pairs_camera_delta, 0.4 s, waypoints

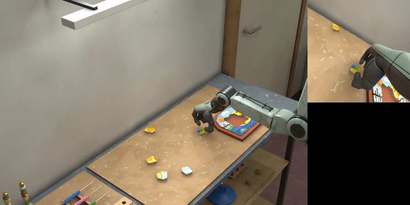R 227 118 1999, 3 84 54, -54 -44 71, 19, tips 22 29 129, 23 83 130, 8 53 90, -14 48 80. Base. Camera 1227, -2 -84 -54

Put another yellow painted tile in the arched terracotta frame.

position x=-5 y=+17 z=+7 rotation rx=+0.0 ry=-0.1 rz=+0.1 grip=-3 thumb thumb_x=+0 thumb_y=+4 thumb_z=+0 index index_x=+0 index_y=-3 index_z=+0 middle middle_x=+0 middle_y=-1 middle_z=+0 ring ring_x=+0 ring_y=-1 ring_z=+0
